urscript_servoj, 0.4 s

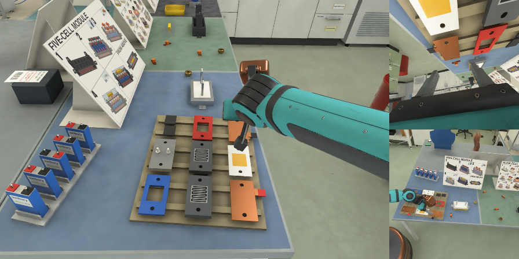R joints 70 -8 116 -36 37 52, 210 -624 92, -11 -70 -71, 99 -16 0, 76. Base. Camera 424 -61 541, -12 -75 -65, -99 14 2
servoj([1.2154, -0.1408, 2.0214, -0.6255, 0.6384, 0.9133])
rq_move(79)
set_base([0.000, 0.000, 0.0000])

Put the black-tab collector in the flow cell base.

servoj([1.2285, -0.1109, 2.0278, -0.6940, 0.6136, 0.9876])
set_base([0.000, 0.000, -0.0001])
